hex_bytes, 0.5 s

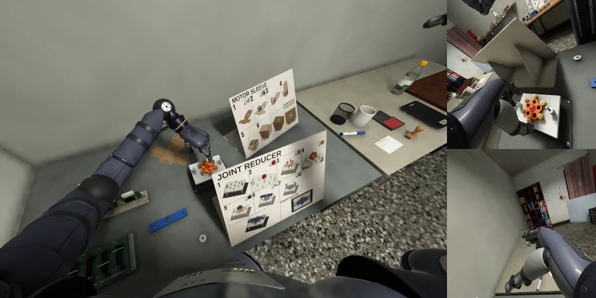R 441 69 372, -1 40 92, 94 -31 14, 96, tips 15 -12 123, 21 106 124, 4 106 125, -13 107 122, -28 104 102. L -88 523 373, 15 99 -7, -88 16 44, 45, tips 15 -6 125, 15 -88 125, 6 -44 73, -10 -41 63, -22 -40 58. Base. Camera 654, 0 79 62, 100 0 0

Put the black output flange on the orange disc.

80080080080080080000080080080080080080080080080080080080080080080081F8957C38927EC7A486B8008008008008008008008008008008018167FE801811800800800
